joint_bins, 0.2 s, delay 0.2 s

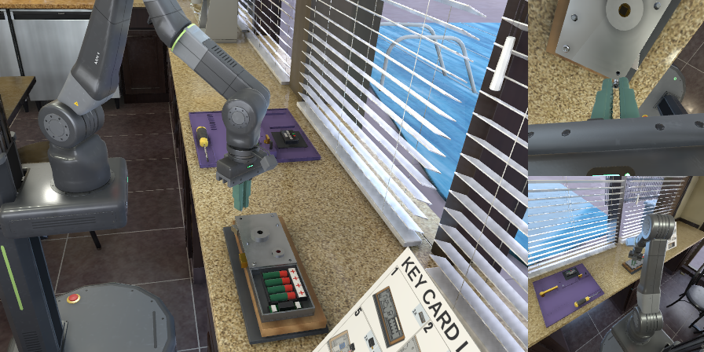R joints 31 37 89 0 55 -152, 440 -305 965, 0 0 -100, -86 -52 0, 8. Torso joints 481. Base. Camera 261 -1140 1544, 23 83 -51, 97 -24 5

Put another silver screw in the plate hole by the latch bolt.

128 128 129 128 127 128 1 128 128 128 128
